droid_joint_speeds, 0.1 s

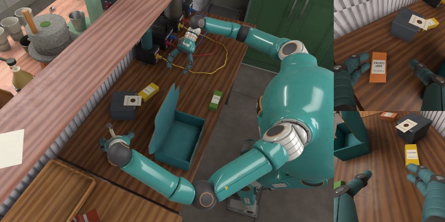R joints 80 58 -27 96 101 -74 63, 580 -92 936, 14 74 -65, 96 -26 -8, 72, tips 0 -45 146, 12 44 147, -12 44 147. L joints 72 67 -8 69 -87 82 -127, 670 367 932, 45 -55 -70, -72 -69 7, 81, tips 0 50 146, 12 -49 147, -12 -49 147. Torso joints 362. Base. Camera 290 795 1808, 22 -57 -79, -93 -36 0

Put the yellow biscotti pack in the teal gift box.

[0.60, -0.53, -0.54, -0.78, -0.52, -0.15, 0.03, 0.36, 0.000, 0.000, 0.000, 0.000, 0.000, 0.000, 0.000, 0.000, 0.000, 0.06, -0.22, -0.12, -0.18, -0.50, 0.01, -0.11, 0.32, 0.000, 0.000, 0.000, 0.000, 0.000, 0.000, 0.000, 0.000, 0.000, -0.002, 0.000, 0.000, 0.00]
